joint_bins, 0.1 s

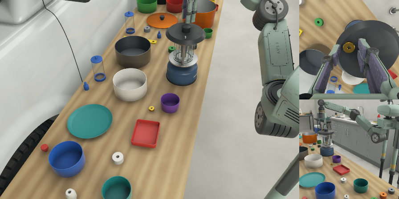R joints 52 122 -91 57 -62 106 114, 783 -200 294, 0 0 -100, -96 27 0, 36. Torso joints 615. Base. Camera 108 636 847, 52 -47 -71, -68 -74 -1

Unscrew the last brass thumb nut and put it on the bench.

129 126 131 129 125 129 129 77 128 128 128 128
